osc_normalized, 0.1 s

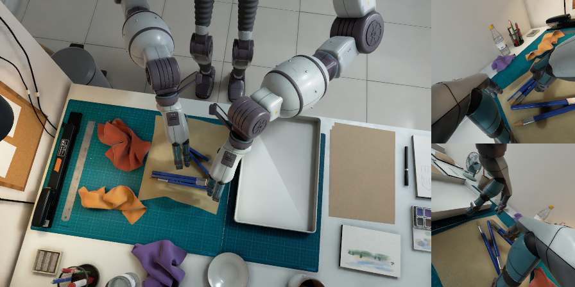R 642 -61 44, 15 4 -99, 95 27 16, 119, tips 21 -14 151, 30 124 155, 5 130 154. L 722 77 64, 0 0 -100, -97 25 0, 119, tips 21 14 152, 30 -128 154, 6 -131 155. Base. Camera 924 78 1038, -29 -3 -96, -14 99 1

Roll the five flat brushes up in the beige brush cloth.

[0.051, -0.009, -0.004, 0.000, 0.000, 0.000, -1.00, 0.000, 0.000, 0.000, 0.000, 0.000, 0.000, 0.000, 0.000, 0.000, 0.000, 0.000, 0.000, 0.000, 0.000, 0.000, -1.00, 0.000, 0.000, 0.000, 0.000, 0.000, 0.000, 0.000, 0.000, 0.000, 0.000, 0.000, 0.000]
